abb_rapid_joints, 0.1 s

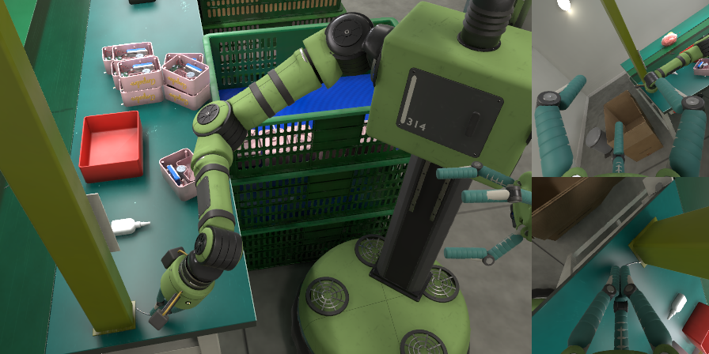R joints 54 38 -65 87 -152 90 1, 588 -305 24, 37 -42 -83, 55 -62 56, 2. L joints 38 54 -7 143 -98 50 12, 411 82 425, 53 -84 -7, -85 -53 -4, 102. Torso joints 661. Camera 829 108 867, -56 -39 -73, -56 83 0
T_ROB_R: MoveAbsJ [53.9,38.2,-64.8,87.0,-151.7,90.3,1.5], vmax, fine, tool0;
T_ROB_R: g_MoveTo 2.1;
T_ROB_L: MoveAbsJ [38.3,54.0,-7.3,143.2,-97.9,49.5,11.8], vmax, fine, tool0;
T_ROB_L: g_MoveTo 102.0;
Set_torso [660.9];

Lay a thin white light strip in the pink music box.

T_ROB_R: MoveAbsJ [55.7,40.7,-63.4,92.1,-149.4,94.5,0.9], vmax, fine, tool0;
T_ROB_R: g_MoveTo 0.0;
